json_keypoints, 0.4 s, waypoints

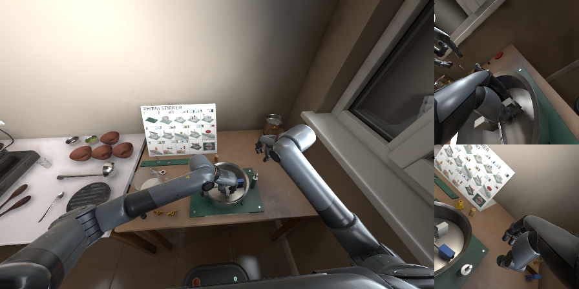R 529 -238 202, 0 0 -100, 98 17 1, 34, tips 17 22 124, 26 72 125, 6 72 125, -13 40 66. L 433 -78 77, -1 -4 -100, -10 99 -4, 12, tips 16 -30 124, 24 -57 125, 6 -58 125, -14 -42 57. Base. Head -4 46. Camera 130 -6 698, 69 -5 -72, -7 -100 0
{"right": {"points": [528.9, -238.9, 322.2, 502.8, -243.0, 202.0, 556.0, -233.6, 202.3], "thumb": [16.8, 21.6, 123.7], "index": [25.8, 71.9, 124.8], "middle": [5.6, 72.3, 124.6], "ring": [-13.1, 40.4, 66.3]}, "left": {"points": [434.4, -73.3, 196.4, 431.9, -61.9, 76.0, 435.0, -93.3, 77.1], "thumb": [16.5, -29.6, 123.8], "index": [24.4, -57.5, 125.3], "middle": [5.6, -57.8, 124.6], "ring": [-13.5, -42.4, 57.0]}, "base": [0.0, 0.0, 0.000], "head": [-0.072, 0.802]}

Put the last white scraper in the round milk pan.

{"right": {"points": [529.5, -238.8, 321.9, 503.2, -243.0, 201.7, 556.6, -233.6, 202.0], "thumb": [16.9, 21.3, 124.0], "index": [26.1, 72.0, 124.8], "middle": [5.6, 72.4, 124.6], "ring": [-13.3, 40.4, 65.9]}, "left": {"points": [435.1, -72.4, 194.5, 431.9, -55.4, 73.9, 436.1, -97.5, 75.3], "thumb": [16.3, -23.5, 123.8], "index": [25.5, -65.5, 125.3], "middle": [5.6, -65.9, 124.7], "ring": [-13.3, -41.7, 57.5]}, "base": [-0.1, 0.0, 0.000]}
